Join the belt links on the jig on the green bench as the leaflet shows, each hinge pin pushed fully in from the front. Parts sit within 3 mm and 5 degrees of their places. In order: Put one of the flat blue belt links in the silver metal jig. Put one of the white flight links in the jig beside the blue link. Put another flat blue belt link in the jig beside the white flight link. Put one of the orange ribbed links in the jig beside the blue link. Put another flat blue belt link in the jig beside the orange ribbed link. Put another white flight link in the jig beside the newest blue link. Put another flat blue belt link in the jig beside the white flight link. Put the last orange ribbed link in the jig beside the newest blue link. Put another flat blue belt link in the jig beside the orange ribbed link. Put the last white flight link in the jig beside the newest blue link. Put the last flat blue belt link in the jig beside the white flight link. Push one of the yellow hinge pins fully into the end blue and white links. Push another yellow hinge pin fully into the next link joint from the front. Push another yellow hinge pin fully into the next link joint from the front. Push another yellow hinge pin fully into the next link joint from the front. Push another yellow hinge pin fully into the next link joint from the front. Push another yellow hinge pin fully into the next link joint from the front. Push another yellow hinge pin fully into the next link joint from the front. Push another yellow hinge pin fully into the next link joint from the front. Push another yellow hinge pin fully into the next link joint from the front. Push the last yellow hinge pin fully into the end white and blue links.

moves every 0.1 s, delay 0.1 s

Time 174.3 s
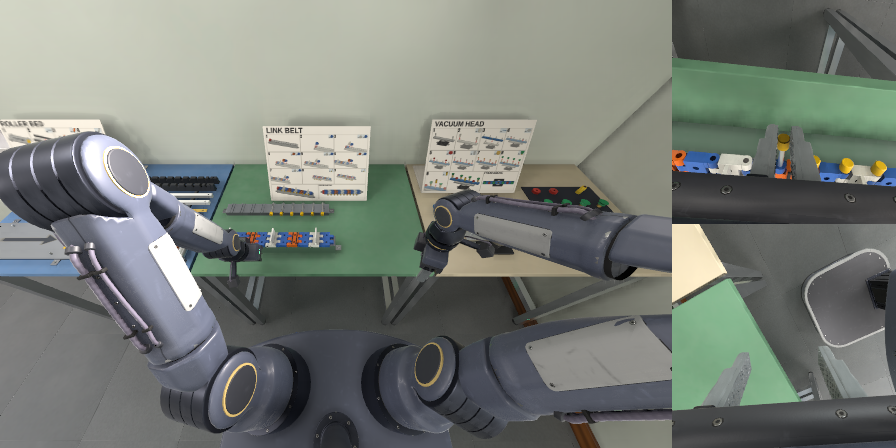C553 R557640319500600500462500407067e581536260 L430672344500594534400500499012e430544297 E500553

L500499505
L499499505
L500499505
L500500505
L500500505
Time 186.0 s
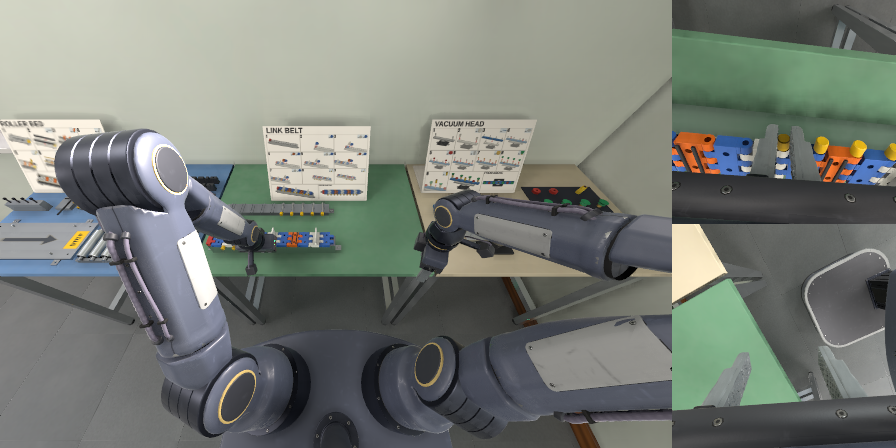C553 R557640319500600500462500407067e581536260 L439672352500594533400500499012e439545302 E500553

hold
hold
L500499499500500500500
hold
hold
hold
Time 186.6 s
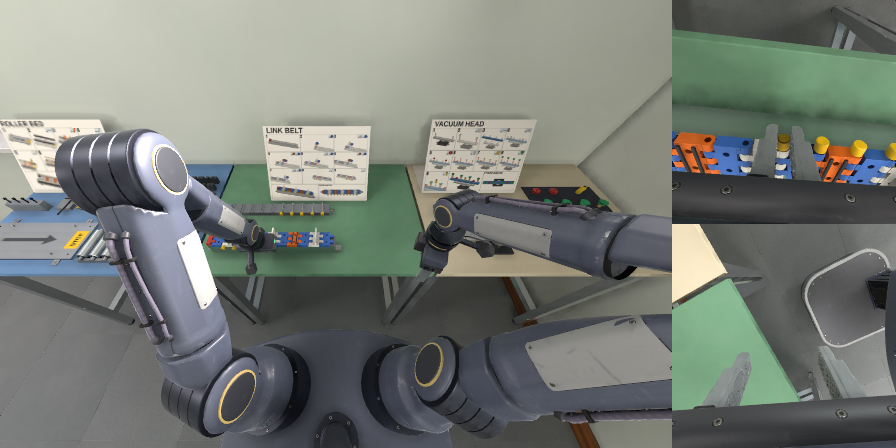C553 R557640319500600500462500407067e581536260 L439672352500595533400500499012e439545302 E500553

L500500500500500500514
hold
hold
hold
hold
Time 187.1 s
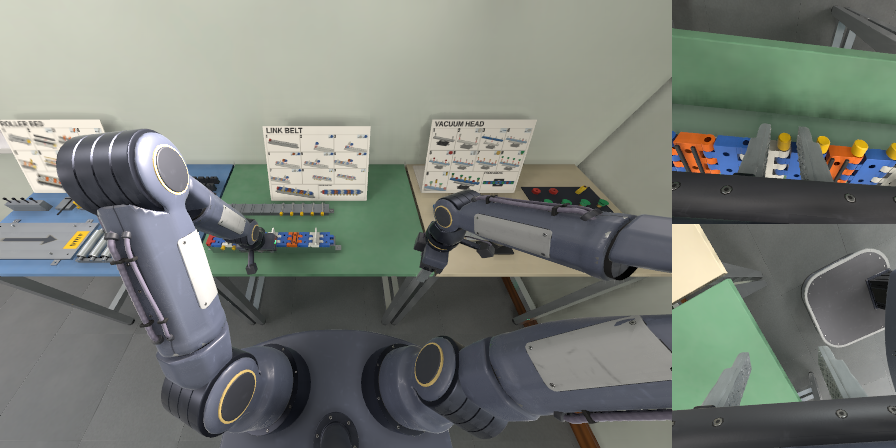C553 R557640319500600500462500407067e581536260 L439673352500595533400500499026e439545302 E500553

hold
L500497498501500500500
L500491495
L500483492501500500500
L501473488
L502466494
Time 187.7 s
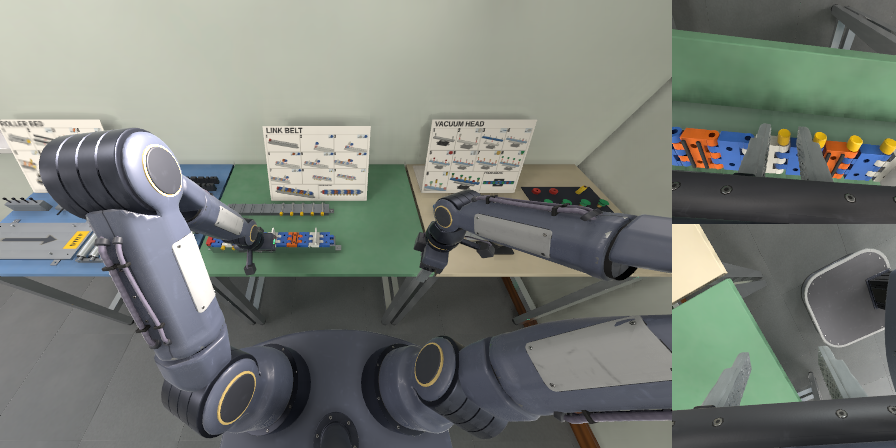C553 R557640319500600500462500407067e581536260 L439668350500594534400500499026e439540294 E500553

L503463511
L504467531500501500500
L505482546
L504496554
L503507557
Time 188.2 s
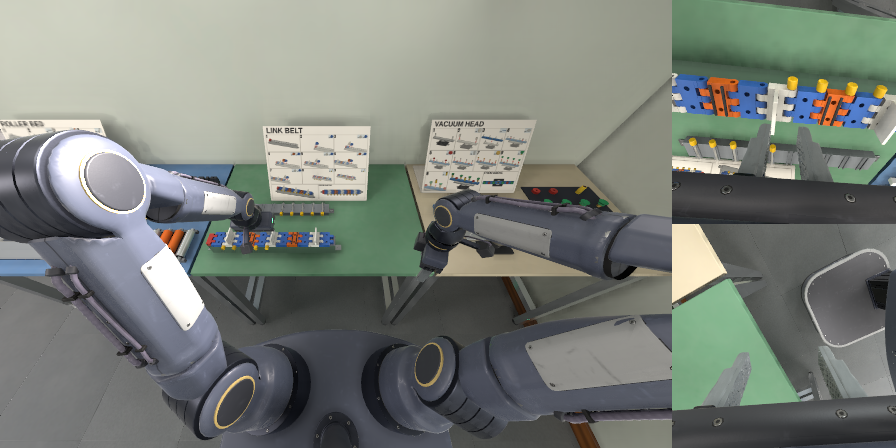C553 R557640319500600500462500407067e581536260 L442653364500594534400500500026e438540295 E500553

L503514555501501500500
L503521552
L503527546
L502533538
L501533526
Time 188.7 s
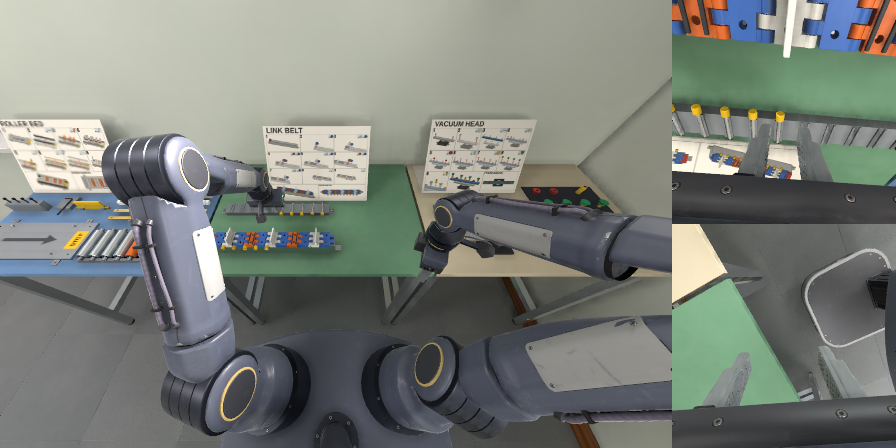C553 R557640318500600500462500407067e581536260 L443664392500594534400500500026e441557316 E500553

L500526513
L500518504
L500508501
hold
L500499499
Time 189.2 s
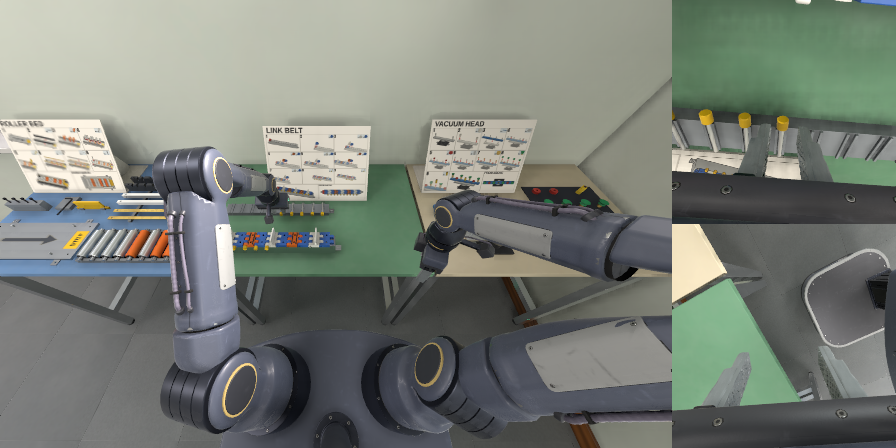C553 R557640318500600500462500407067e581536259 L444674397500594534400500500026e442564322 E500553

hold
L500501499
L500504498
L500507498
L500511498
L500512499
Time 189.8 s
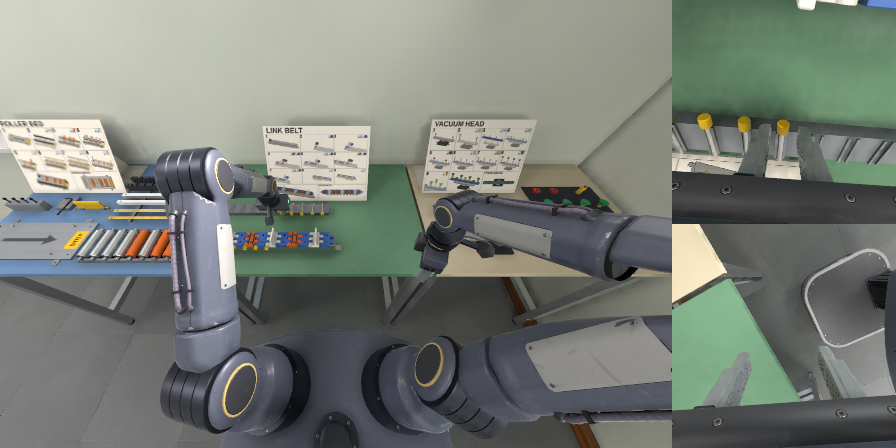C553 R557640318500600500462500407067e581536260 L444677397500594534400500500026e442565323 E500553

L500510499
L499506499
hold
hold
L500500499500500500474
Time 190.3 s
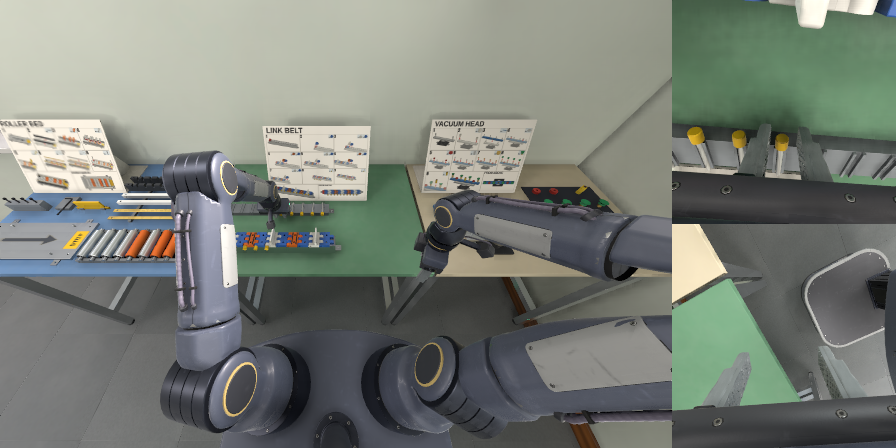C553 R557640318500600500462500407067e581536259 L444681397500594534400500500026e442567324 E500553

hold
hold
hold
L499499499
hold
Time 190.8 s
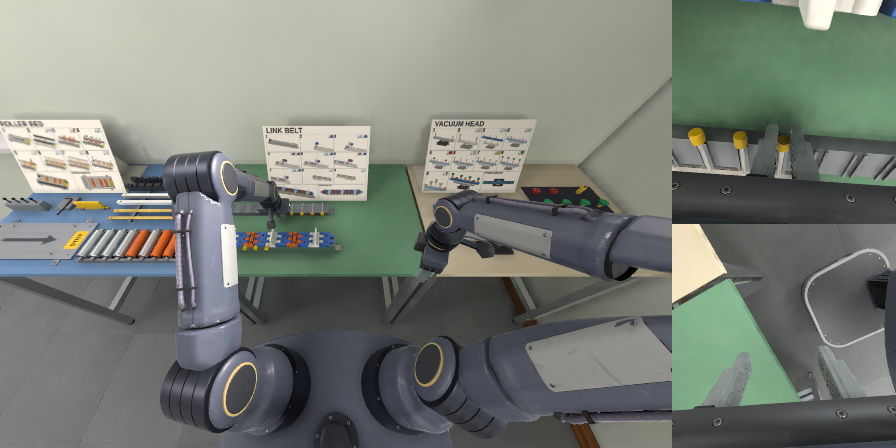C553 R557640318500600500462500407067e581536259 L444681397500594534400500501012e442568324 E500553

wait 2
L499490499
L499480498
L500468494
L501460488
L503459475
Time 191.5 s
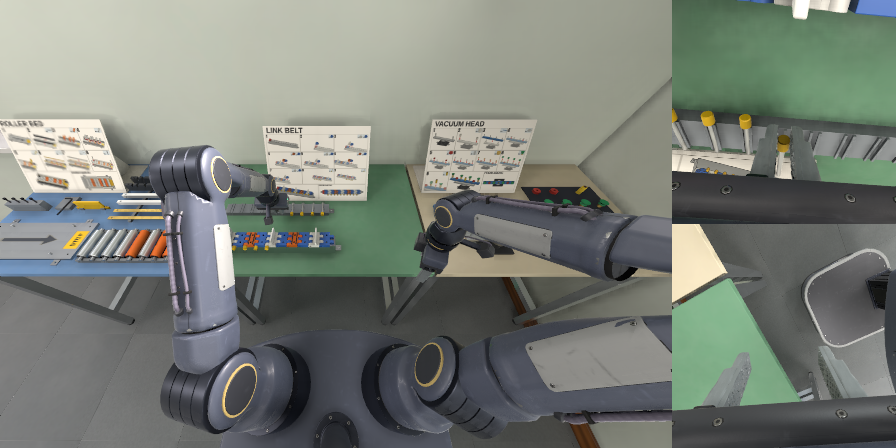C553 R557640318500600500462500407067e581536259 L444669394500594535400500500012e441559318 E500553

L503465462
L504475452
L504485447
L504493446499499500500
L504497444
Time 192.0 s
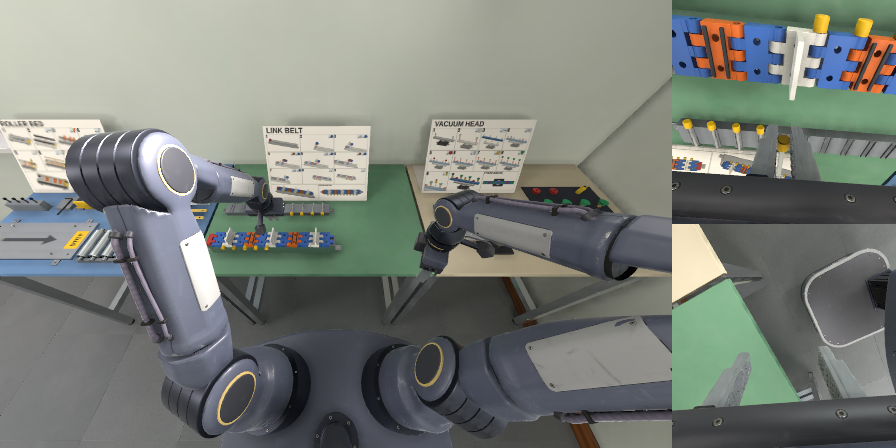C553 R557640319500600500462500407067e581536260 L446657370500594534400500500012e441543299 E500553

L504500444
L504500444
L504501445
L504504445
L504515453500499500500
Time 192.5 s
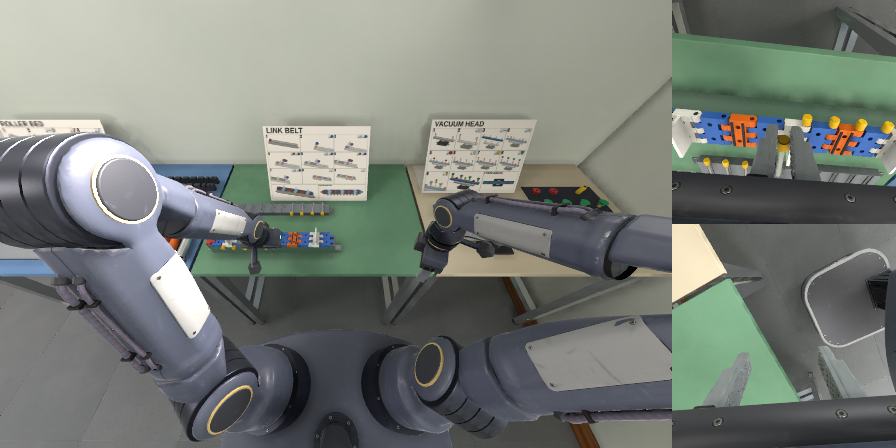C553 R557640319500600500462500407067e581536260 L448658340500594534400500500012e444534283 E500553

L503527464
L501532485499500501500
L499529503
L499518512
L499509513
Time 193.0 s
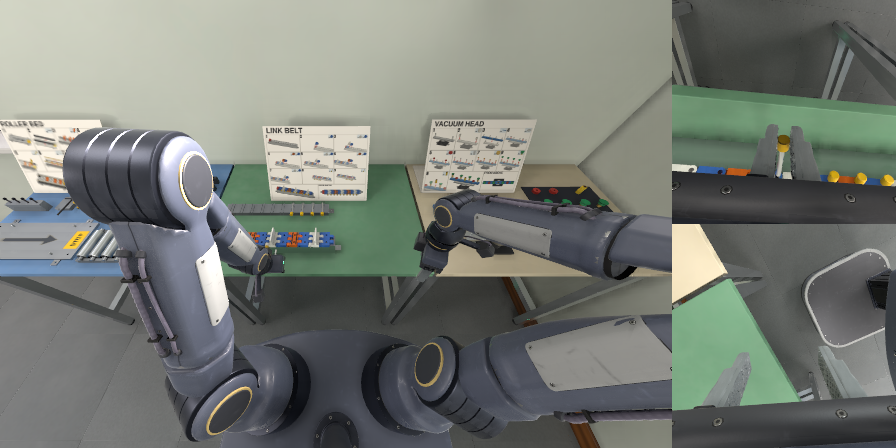C553 R557640319500600500462500407067e581536260 L448672334499594533400499499012e452541296 E500553

L500503507
L500500502
hold
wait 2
L500499500
L500499502500500499500
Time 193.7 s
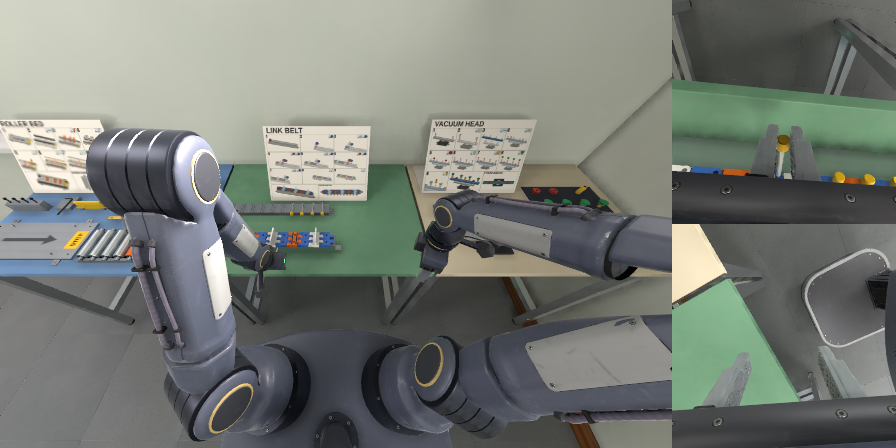C553 R557640319500600500462500407067e581536260 L448673337499594534400499499012e452542298 E500553

L500499504
L499499505
L500500505
L500500504
L500499505
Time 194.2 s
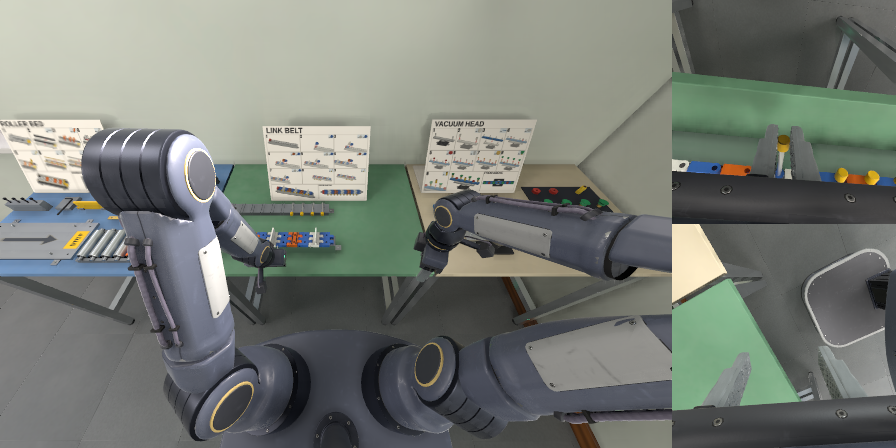C553 R557640319500600500462500407067e581536260 L448673340500594533400500499012e450542299 E500553

L500499505
L500500505
L499500505
L499499505
L500499505
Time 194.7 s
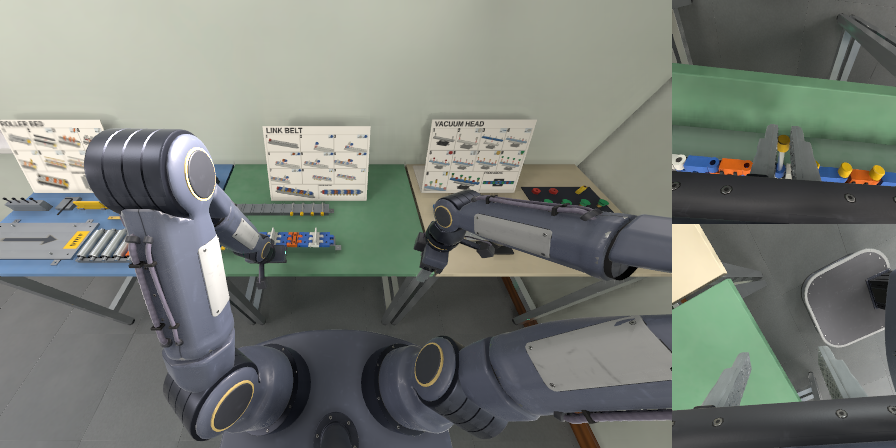C553 R557640319500600500462500407067e581536260 L448673343500594533400500499012e449543300 E500553

L500499504
L500500504
L500500505
L500499505
L499499505
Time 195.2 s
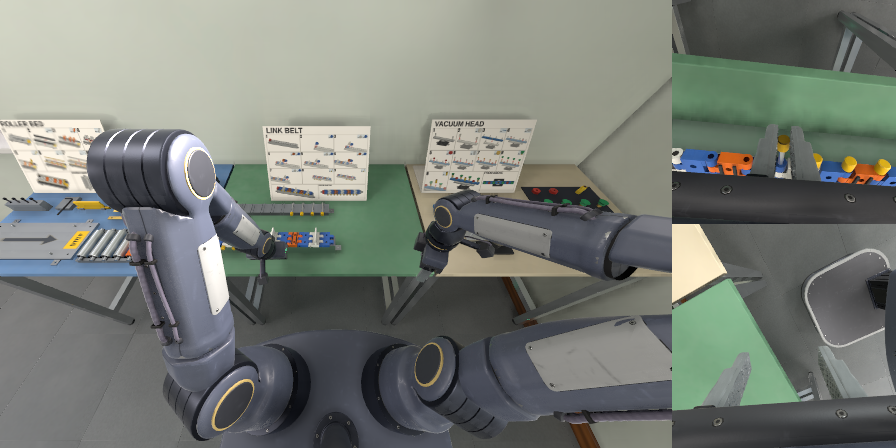C553 R557640319500600500462500407067e581536260 L449673346500594533400500499012e449543301 E500553

L499499505
L500500505
L500500505
L500499504
L500499505
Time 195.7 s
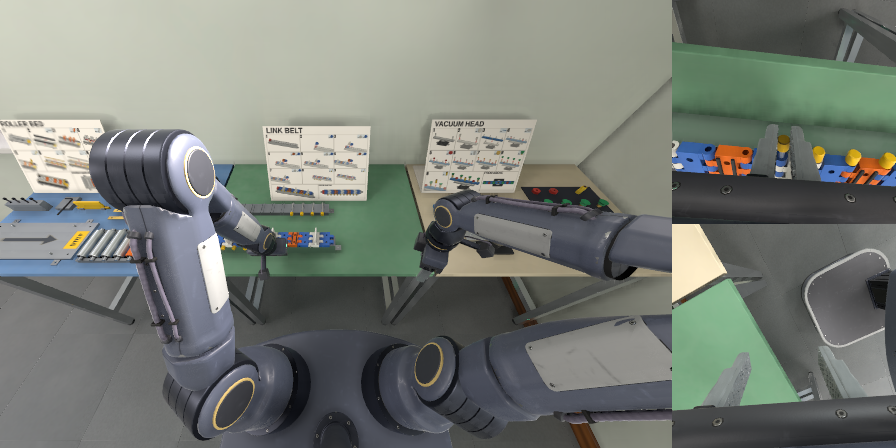C553 R557640319500600500462500407067e581536260 L449673349500594533400500499012e448544302 E500553

L499499505
L499500505
L500500505
L500499504
L500499502
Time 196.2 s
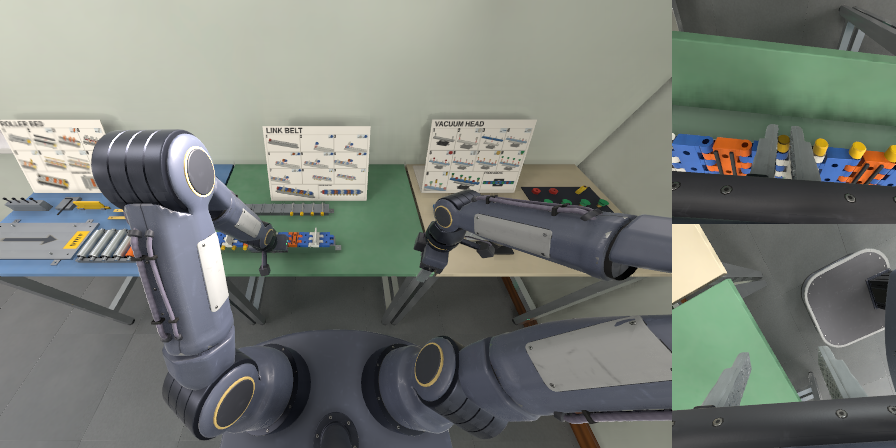C553 R557640319500600500462500407067e581536260 L448673352500594533400500499012e447545303 E500553

hold
hold
L500499499500500500500
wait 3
L500500499500500500514
hold
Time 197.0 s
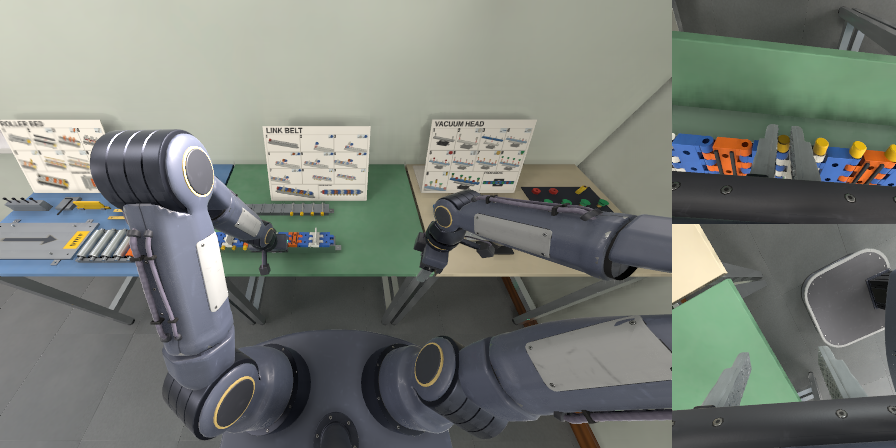C553 R557640319500600500462500407067e581536260 L449673352500595533400500499012e447545303 E500553

hold
hold
hold
hold
L499497498501500500500
L499491495
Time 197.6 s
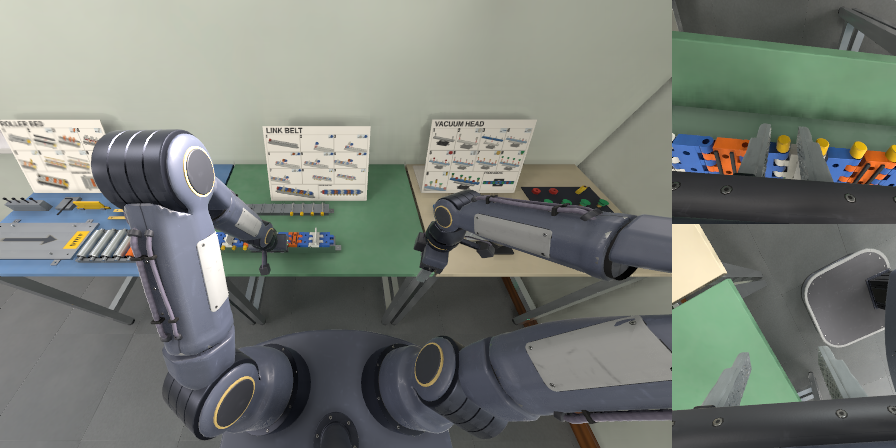C553 R557640319500600500462500407067e581536260 L449673352500595533400500499026e447545302 E500553

L501482492
L501471489
L502462494
L504459512
L506462533
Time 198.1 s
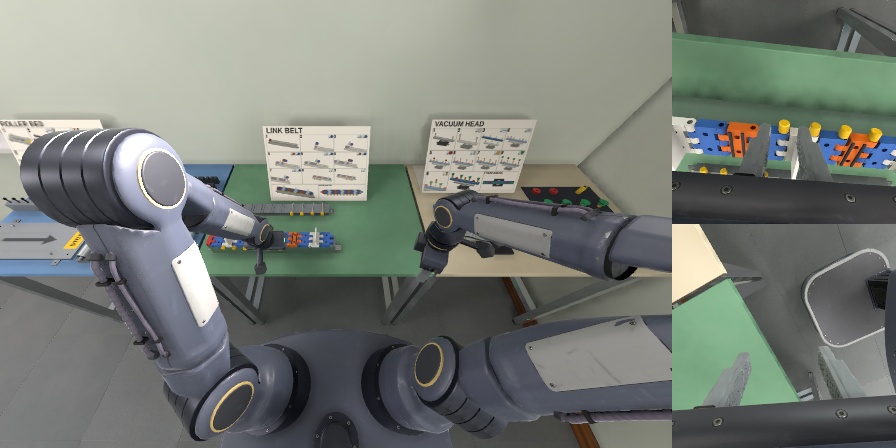C553 R557640319500600500462500407067e581536260 L449659349500594533400500499026e443536288 E500553

L506477548500500500500
L505492556501501500500
L505505558
L505514556
L504523553
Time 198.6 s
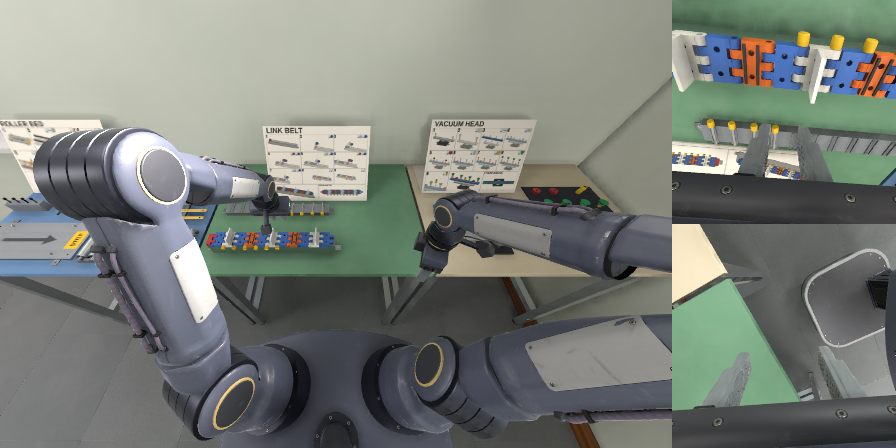C553 R557640319500600500462500407067e581536260 L453652377500594534400500500026e445545303 E500553

L503532547501501500500
L502539536
L501538522
L501531511
L500520503
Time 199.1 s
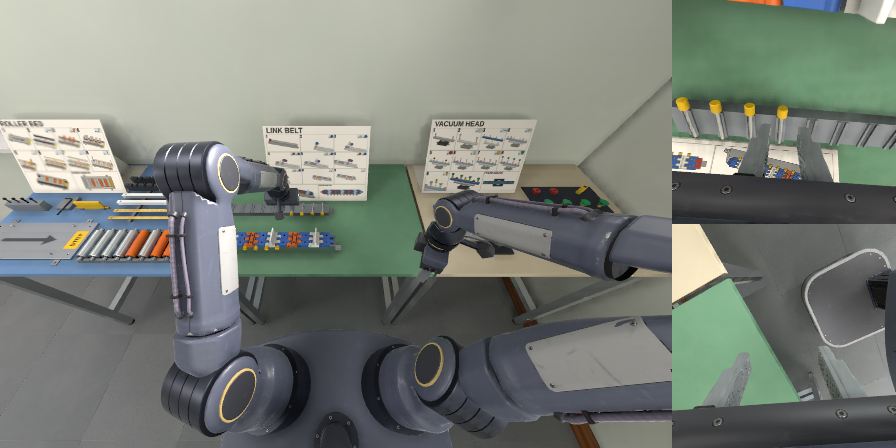C553 R557640318500600500462500407067e581536259 L454671396500594534400500501026e448562320 E500553

L500509500
hold
hold
L499502499
L499506499
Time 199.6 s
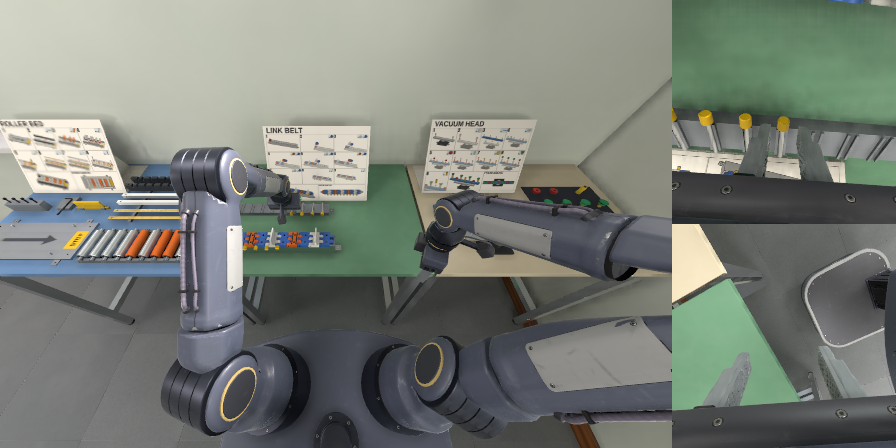C553 R557640318500600500462500407067e581536259 L454675397500594534400500501026e448564322 E500553

L499510499
L500512499
L500511499
L500507499
L499503499
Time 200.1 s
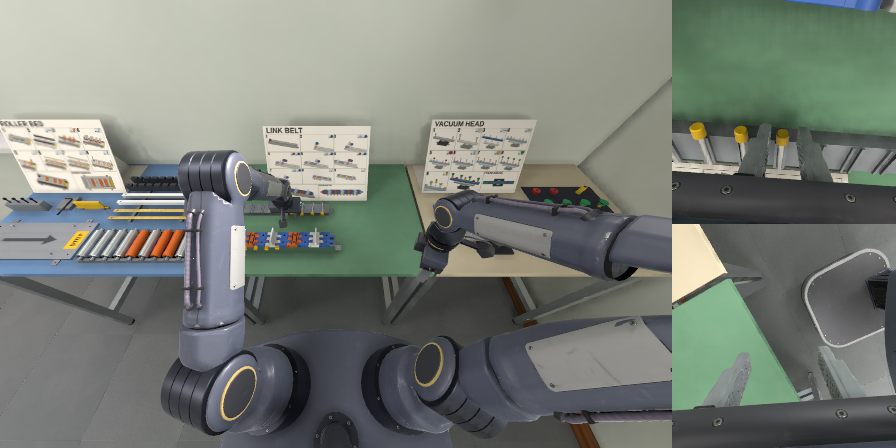C553 R557640318500600500462500407067e581536259 L454680397500594534400500501026e448567324 E500553

hold
L500500499
L500500499500500500474
L500499499
hold
hold
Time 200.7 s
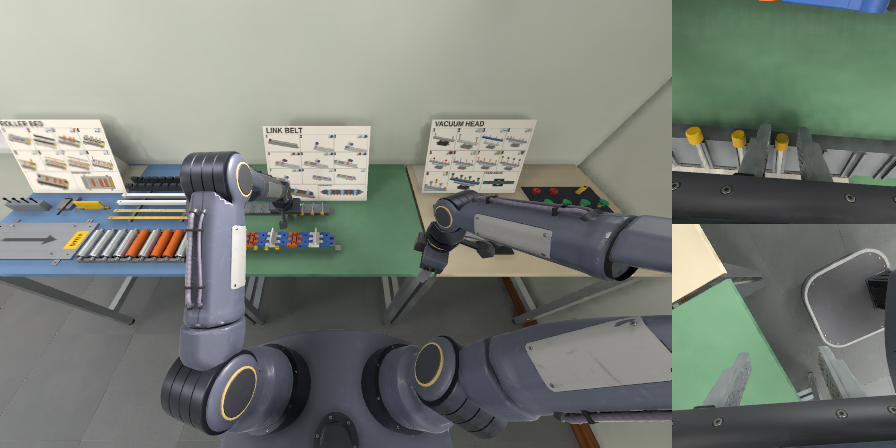C553 R557640318500600500462500407067e581536259 L454681397500594534400500501018e448567324 E500553

hold
hold
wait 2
L499491499
L499480497
L500468489
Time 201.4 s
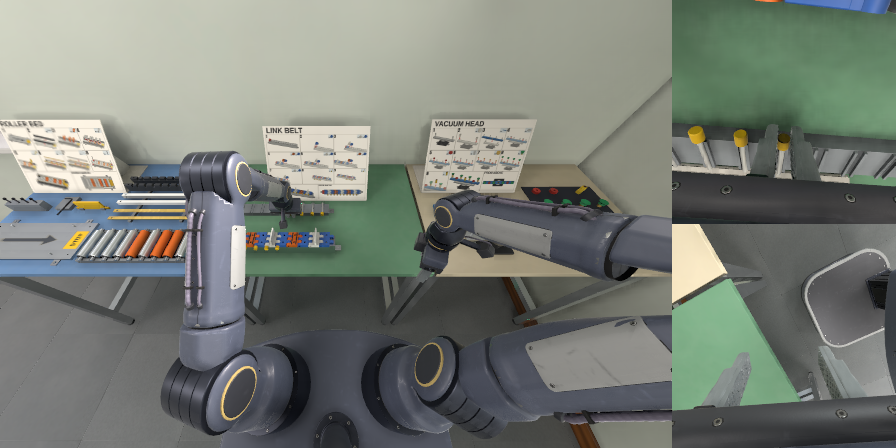C553 R557640318500600500462500407067e581536259 L454679397500594534400500501012e448565323 E500553

L501462479
L502467464
L503477452
L503487445
L503494443499499500500
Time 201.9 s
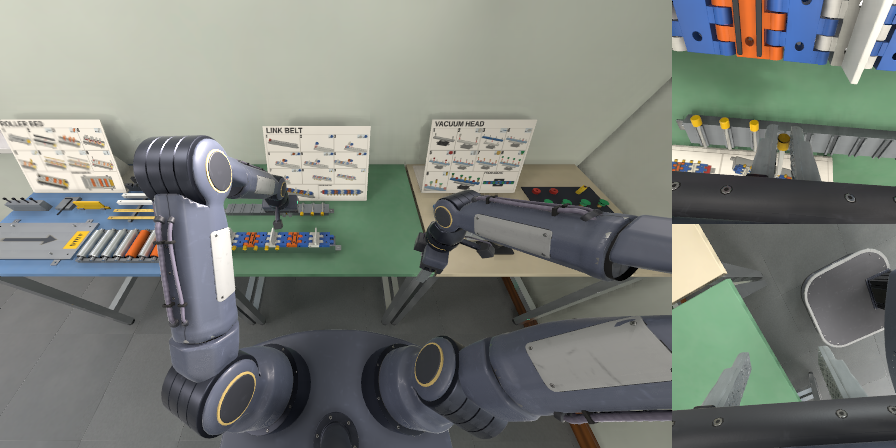C553 R557640318500600500462500407067e581536260 L455663380500594535400500501012e448548306 E500553

L504498442
L504499443
L503500442
L503502443500499500500
L503506444
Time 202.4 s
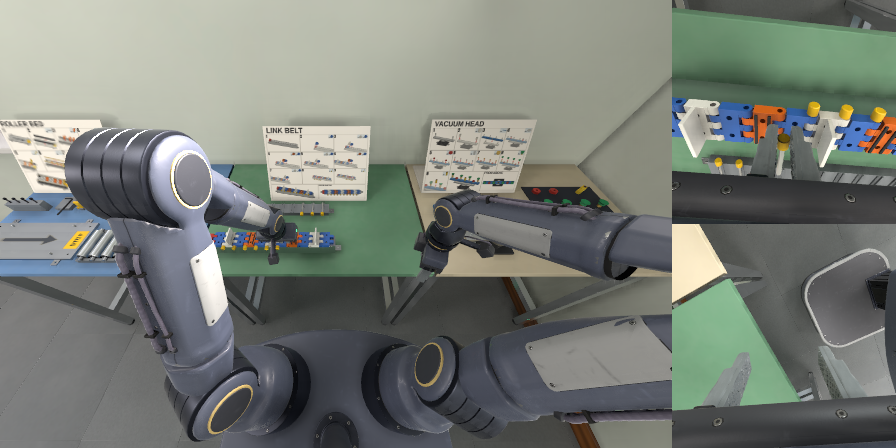C553 R557640319500600500462500407067e581536260 L457662349500594534400500500012e453538291 E500553

L503510449
L501517472
L500522494
L500519508
L500510512
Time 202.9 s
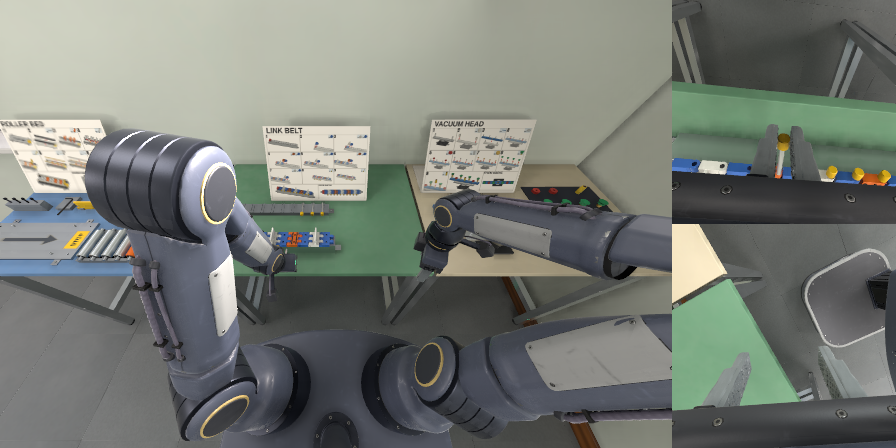C553 R557640319500600500462500407067e581536260 L458671333500594534400500499012e461541294 E500553

L499503508
hold
hold
hold
hold
L501499501
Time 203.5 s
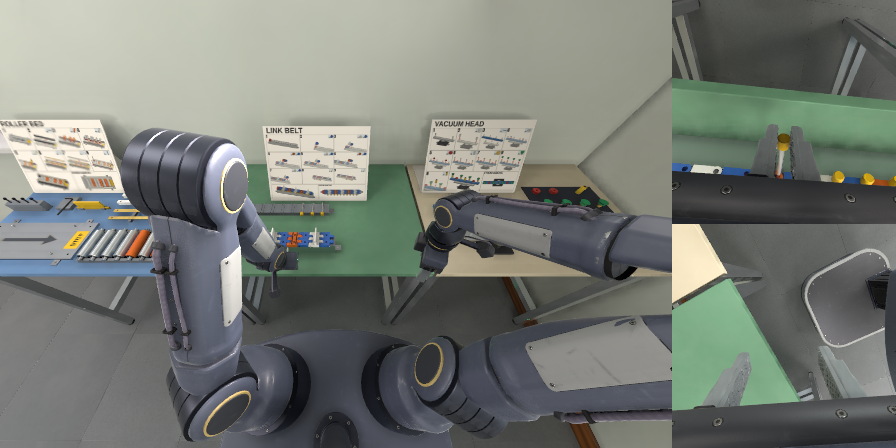C553 R557640319500600500462500407067e581536260 L458672337500594534400500499012e461542296 E500553

L501499503
L501499504
L500500504
L500500505
L500499505
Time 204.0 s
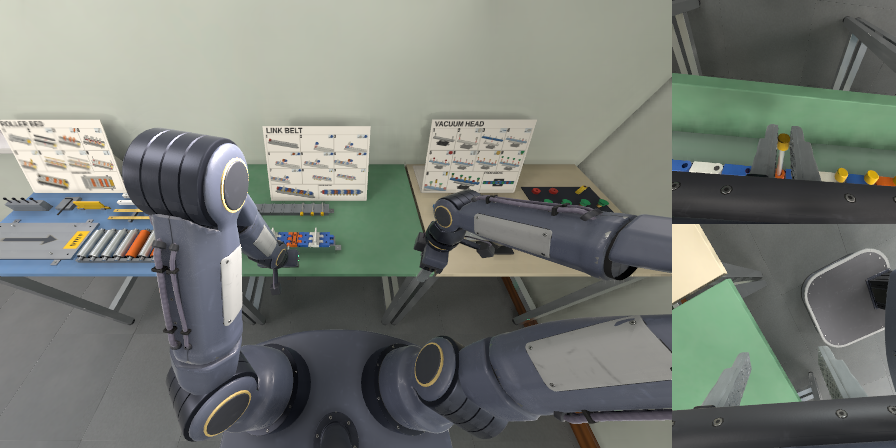C553 R557640319500600500462500407067e581536260 L458672339500594534400500499012e461542297 E500553

L499499505
L499499505
L500500505
L500500505
L500499505
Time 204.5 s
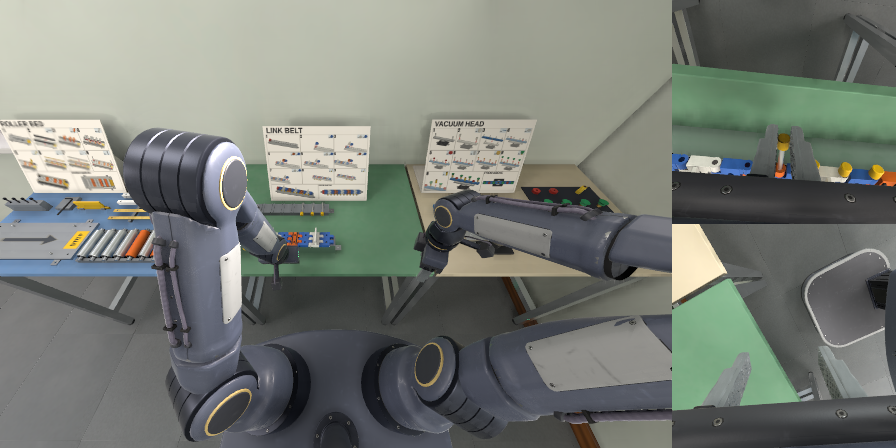C553 R557640319500600500462500407067e581536260 L458672342500594534400500499012e460543298 E500553

L499499504
L499499504
L500499505
L500499506
L499500505
